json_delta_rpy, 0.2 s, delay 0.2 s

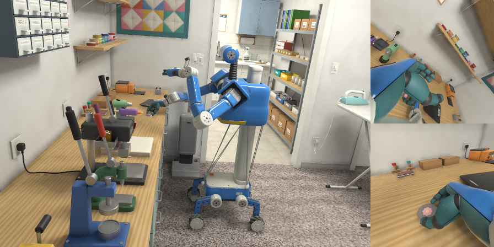R 653 -18 15, 50 50 -71, 71 -71 1, 30, tips 16 16 124, 15 78 125, 6 44 74. L 515 104 373, 17 -98 -5, -96 -18 24, 46, tips 15 -16 124, 21 -77 125, 4 -78 125. Base. Camera 495 2128 688, -5 -94 -33, -100 3 7

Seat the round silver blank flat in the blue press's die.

{"right": {"grip": 0.25, "thumb": {"thumb_x": 0.5, "thumb_y": 5.9, "thumb_z": 0.0}, "index": {"index_x": 0.3, "index_y": -4.7, "index_z": 0.0}}}
